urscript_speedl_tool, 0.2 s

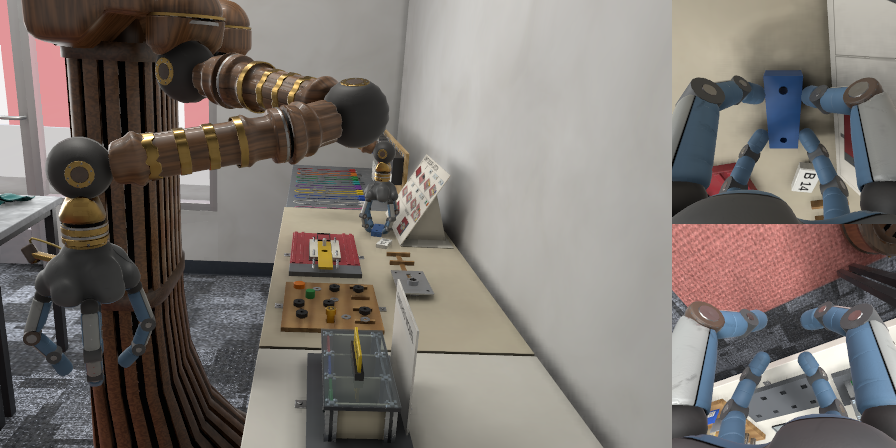R -326 445 729, 0 100 0, 93 0 37, 60, tips 0 -40 179, 40 0 179, 0 40 179, -40 0 179. L 194 619 2044, 0 100 0, 83 0 55, 63, tips 0 40 179, 42 0 179, 0 -42 179, -41 0 179. Base. Camera 644, 2 29 96, 100 -5 0

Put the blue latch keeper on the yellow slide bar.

speedl(in_tool([0.000, 0.000, 0.000, 0.00, 0.00, 0.00]), a=5) # right
rq_move(177) # right
set_thumb([0.000, 0.000, 0.000]) # right
set_index([0.000, 0.000, 0.000]) # right
set_middle([0.000, 0.000, 0.000]) # right
set_ring([0.000, 0.000, 0.000]) # right
speedl(in_tool([0.000, 0.000, 0.000, 0.00, 0.00, 0.00]), a=5) # left
rq_move(176) # left
set_thumb([0.000, 0.016, 0.001]) # left
set_index([0.001, 0.000, 0.000]) # left
set_middle([0.003, 0.001, 0.000]) # left
set_ring([0.015, 0.000, 0.000]) # left
set_base([0.000, 0.000, 0.00])
